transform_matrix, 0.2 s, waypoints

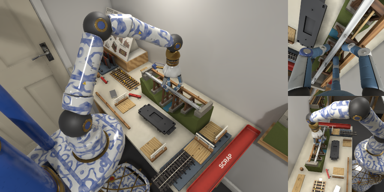R 534 -89 164, -6 1 -100, 98 -18 -6, 35, tips 0 -26 147, 22 12 146, -22 12 146. Base. Camera -23 -452 778, 49 51 -71, 64 -76 -10
matrix: 0.178 0.982 -0.063 0.534 0.984 -0.178 0.012 -0.089 0.000 -0.064 -0.998 0.164; gripper: 0.035; thumb: 0.000 -0.026 0.147; index: 0.022 0.012 0.146; middle: -0.022 0.012 0.146
base: 0.000 0.000 0.000

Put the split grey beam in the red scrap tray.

matrix: 0.177 0.982 -0.061 0.534 0.984 -0.177 0.011 -0.089 0.001 -0.062 -0.998 0.164; gripper: 0.033; thumb: 0.000 -0.024 0.147; index: 0.021 0.012 0.146; middle: -0.021 0.012 0.146
